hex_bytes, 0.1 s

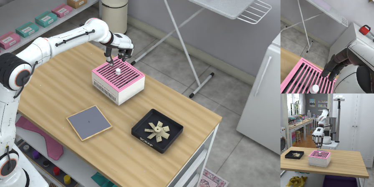R -49 1127 1320, -1 100 3, 72 -2 69, 42, tips 21 35 176, 34 98 178, 8 100 178, -14 59 85, -31 57 76. Base. Camera 1318, 4 71 70, 100 -6 0

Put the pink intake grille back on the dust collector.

7E374075780380980278F8017BE7FD8028447FD7FE8487FC800800800800800800800800800
